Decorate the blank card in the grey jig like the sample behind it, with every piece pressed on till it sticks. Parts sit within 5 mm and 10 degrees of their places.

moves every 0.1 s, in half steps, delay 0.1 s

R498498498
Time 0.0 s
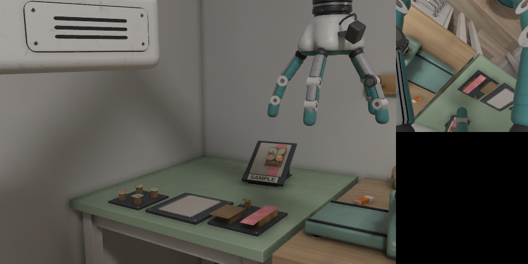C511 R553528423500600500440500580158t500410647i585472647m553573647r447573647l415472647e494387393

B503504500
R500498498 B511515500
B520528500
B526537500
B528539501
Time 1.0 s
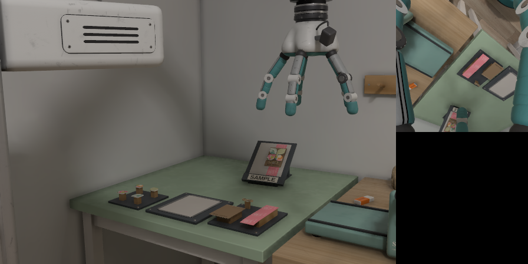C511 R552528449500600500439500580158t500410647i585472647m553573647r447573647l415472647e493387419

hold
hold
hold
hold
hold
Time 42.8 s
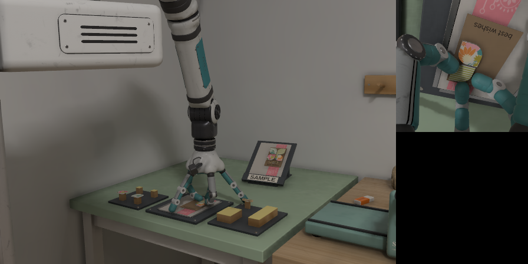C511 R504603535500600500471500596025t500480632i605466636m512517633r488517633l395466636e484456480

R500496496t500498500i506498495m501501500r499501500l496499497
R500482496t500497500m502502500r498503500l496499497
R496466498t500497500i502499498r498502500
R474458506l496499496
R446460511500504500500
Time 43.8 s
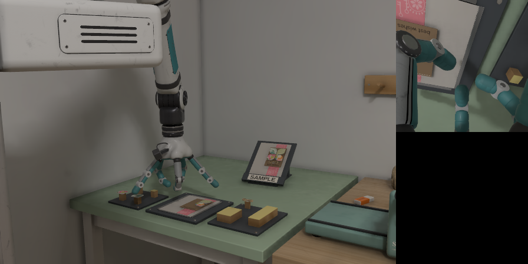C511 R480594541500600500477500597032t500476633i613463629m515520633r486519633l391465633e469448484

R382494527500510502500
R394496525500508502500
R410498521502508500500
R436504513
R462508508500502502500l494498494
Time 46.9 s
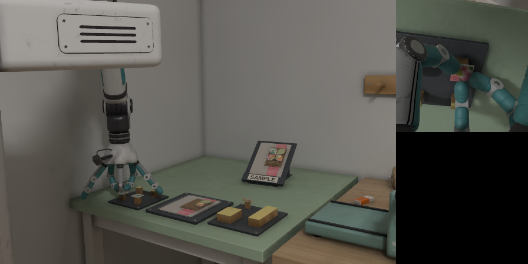C511 R444600551500600500487500599019t500482633i603467637m510514633r490514633l393465634e448458486

R500492496
R502482496
R510474494
R526472488
R556480481500498500500
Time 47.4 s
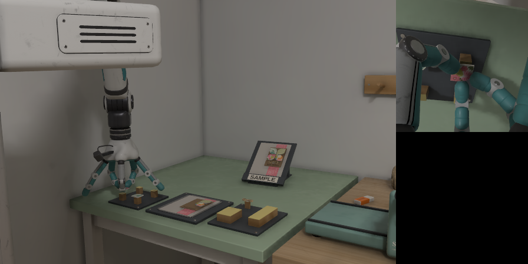C511 R446596550500600500487500599019t500482633i602467638m510514633r490514633l393465634e448454486

R584492469
R602500461
R612500459
R615500457
R613500457500498498500
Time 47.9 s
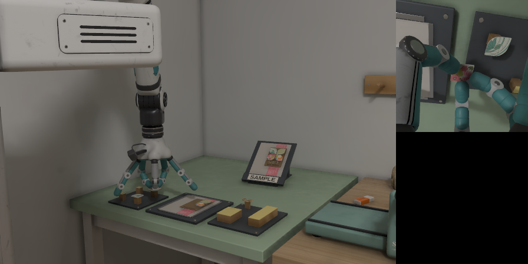C511 R472595541499600500486500599019t500482633i602467638m510514633r490514633l393465634e462448485

R600502461
R584506469
R554516479
R526522488
R506516494
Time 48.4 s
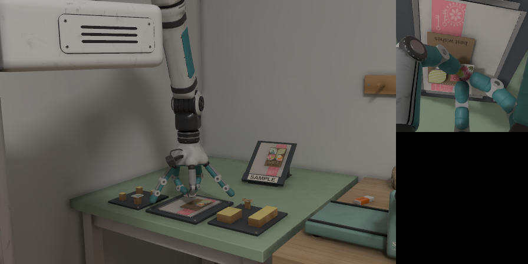C511 R494599533500600500485500599019t500482633i602467638m510514633r490514633l393465634e478450481

Ri499500500r500498499l501500501
hold
hold
R502506498
R502514500500502500500
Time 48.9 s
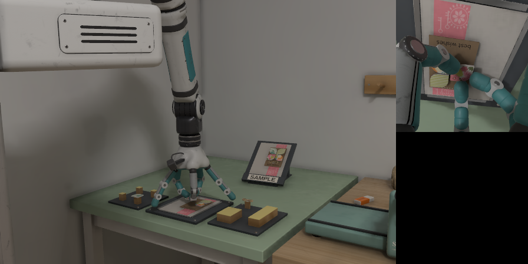C511 R494600533500600500485500599019t500483633i601467638m510514633r489514633l393465635e478450482

R500514498
R500510498
R500508498502500500500
R498506498m499499499
R498502498t500501500r501500500
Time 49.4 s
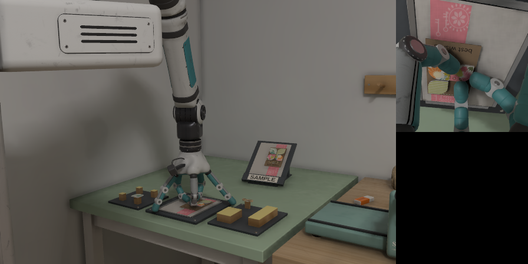C511 R495603533500600500486500599019t500482633i601467638m510513633r489514633l393465635e479454482

R500498496t500500501m500501500r500501500
Rt500499500m501501500
R498498498m501501500r499501500
Rt500498500m501502500r499502500
Rt500496500i501500499m502504500r498503500l499500499
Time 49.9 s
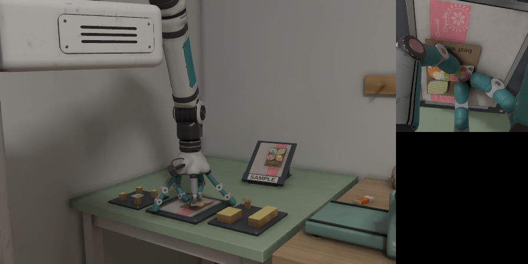C511 R495603533500600500486500599021t500481633i601467638m511514633r488515633l393465635e479454482

Rt500497500i505498497m502503500l497499498
Ri508497494l495499496
R500494496t500499500i508497494m501501500r500501500l495499496
R500478496t500497500i506498495m502502500r499503500l497499497
R496464500i504499497l498499498
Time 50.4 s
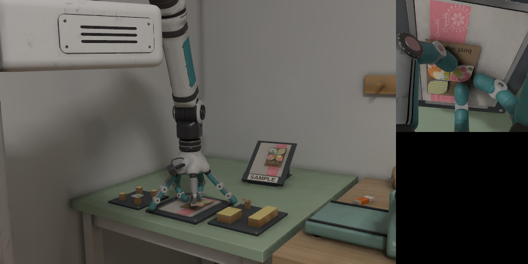C511 R494603533500600500486500599028t500478633i609464632m513518633r487517633l389464631e479453482

R468458508i503499498m501502500l498499498
R432462511l497499497
R398474519l498500498
R380488523l499500499
R382494521i501500499l498499498
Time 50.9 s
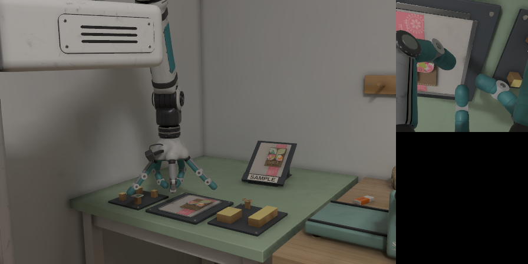C511 R474594538500600500486500599033t500475633i612464630m514520633r486520633l389464631e465445484

R398496519
R428504513l498499498
R458510507i502499498
R482506502
R494500500
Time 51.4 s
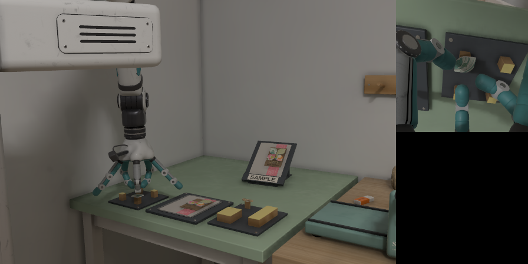C511 R457596541500600500486500599033t500475633i612464630m514520633r486520633l387463629e455447485

Ri501500499
hold
hold
R500508498
R500516500
R500518498i502499498
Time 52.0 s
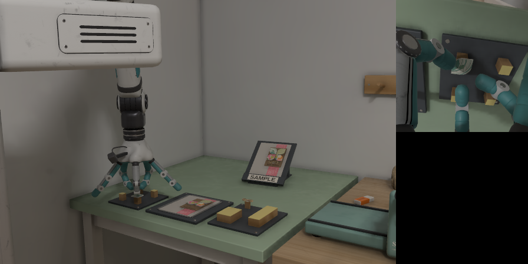C511 R456598542500600500486500599033t500475633i611464631m514520633r486520633l387463629e455449485

R500514498
R500508498
hold
hold
R500496498t500502500m499498500r501498500
Rt500505500m497495500r503495500
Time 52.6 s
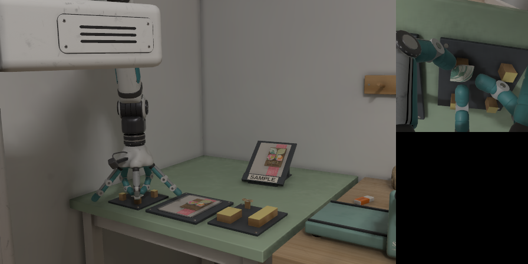C511 R456600542500600500486500599032t500476633i613463629m514520633r486520633l387463629e455452486

Rt500509500m495493500r505493500
Rt500510500m494492500r505494500
Rt500505500m497496500r503495500
R500498498t500501499m499499499r501499499
Rt500503497i498501502m498498497r502497497l502501502
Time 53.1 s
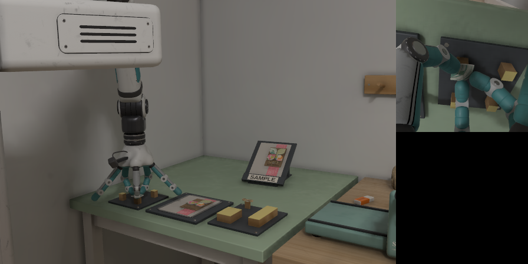C511 R456600542500600500486500599018t500483634i613463629m510514634r490514634l387463629e455451486

Rt500503497i496501503l504501503
Ri495502504l504502504
Ri495502504l504502504
Ri494502504l505502504
Rl502500502
Ri496501503l501500501
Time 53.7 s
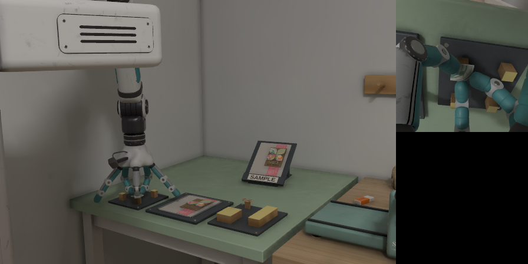C511 R456600542500600500486500599018t500483633i605466635m510514633r490514633l394466635e455451486

Rl502500501
R500490498l501500501
R502482498
R508474496500508500500l501501501
R518472496500520500500i499500501l499500499
R534482496500536500500
